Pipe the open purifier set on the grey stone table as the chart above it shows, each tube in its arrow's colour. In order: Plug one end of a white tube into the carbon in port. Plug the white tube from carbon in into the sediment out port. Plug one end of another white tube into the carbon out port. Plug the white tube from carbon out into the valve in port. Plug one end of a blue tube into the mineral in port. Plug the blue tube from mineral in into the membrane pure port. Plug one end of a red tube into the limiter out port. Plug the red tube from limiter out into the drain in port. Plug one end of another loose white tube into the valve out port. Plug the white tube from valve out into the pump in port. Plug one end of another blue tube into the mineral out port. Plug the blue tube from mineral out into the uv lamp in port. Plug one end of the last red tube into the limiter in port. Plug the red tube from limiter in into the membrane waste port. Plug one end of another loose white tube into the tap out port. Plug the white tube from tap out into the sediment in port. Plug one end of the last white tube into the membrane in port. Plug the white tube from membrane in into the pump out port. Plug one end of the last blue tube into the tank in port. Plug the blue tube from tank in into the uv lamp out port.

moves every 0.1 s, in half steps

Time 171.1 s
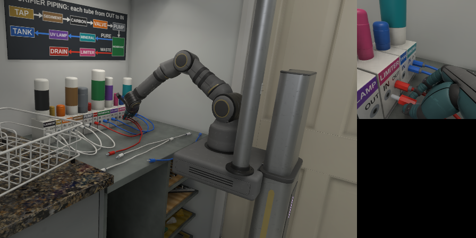C515 R440602603446576535554500584003t515530604i515551605m506538552e510520538

R498500503
R494502506
R489504507
R489504507
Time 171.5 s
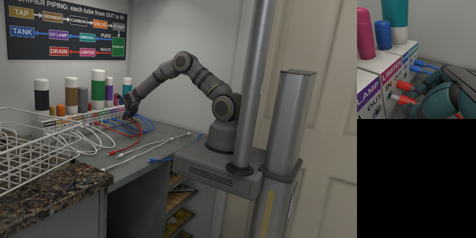C515 R439602603446576535554500584003t515530604i515551605m506538552e509521538

R490500505
R492498505
hold
hold
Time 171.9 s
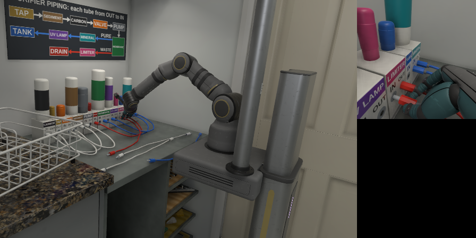C515 R438602604446576535554500584003t514530604i515551605m506538552e508522538

R499500502
hold
hold
R498500503t503520491i502480491m500500501
R494500506t504524489i503477489
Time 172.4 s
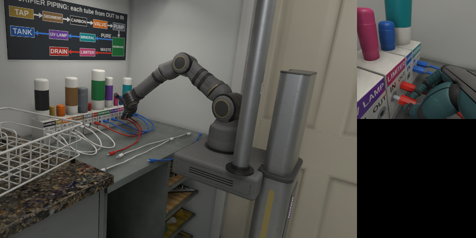C515 R437602604446576535554500584002t514530604i514551605m506538552e508522538

R489500507499498502500t503522490i503478490
R485498509t503517494i503484494m500500499
R480498509501498503500t503520492i503481492
R477500507t504523490i504477490
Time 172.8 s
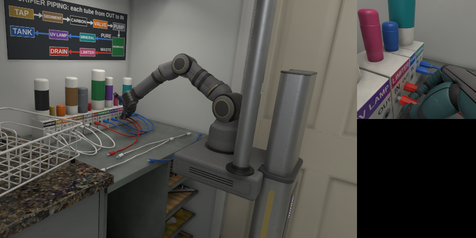C515 R436602605445576534553501585002t514530604i513551605m506538552e508524539

R476502504t505526487i505474487m500500501
R475502503499496502500t506529485i506471485
R472502504t505531482i507468482
R470502503
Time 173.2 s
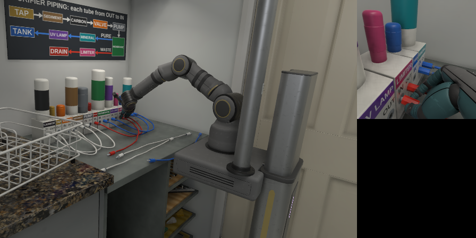C515 R434602605444576534553501585000t513532603i513552605m506538553e507525539

R469506500
R471504498501496503500
R471504498
R472502499
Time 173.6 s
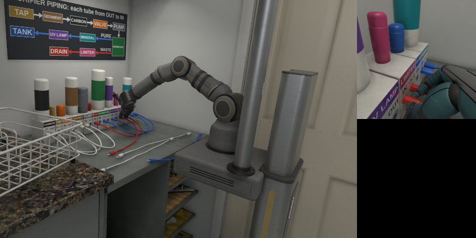C515 R433602605444576534553501585000t511535602i512554606m506538553e506526539

R478502501t506527485
R485502502499496502500
R491504504500498500500
R497504505
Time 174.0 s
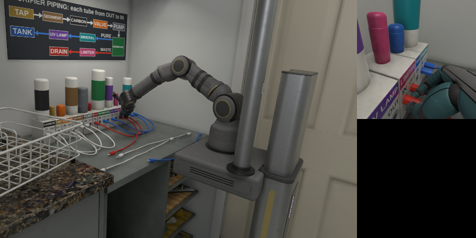C515 R433601605444576534553501585000t511534602i512554606m506538553e507526539

R501504506501500498500
R505504508
R503504507
Rt504530483i507467482
